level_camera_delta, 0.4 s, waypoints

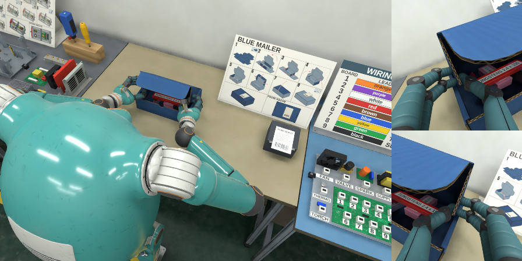R 27 827 769, 9 22 97, 94 -34 -1, 0, tips 0 -8 144, 12 13 145, -12 6 145. L -183 828 848, 56 20 80, 73 33 -60, 5, tips 0 11 144, 12 -15 144, -12 -7 145. Base. Camera 1734, 4 80 59, 100 -5 0

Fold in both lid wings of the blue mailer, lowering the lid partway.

R496504501499498498499t500513493i500477489m500499500 L487500480497509510522t500510501i500487502m500487501 B500500500
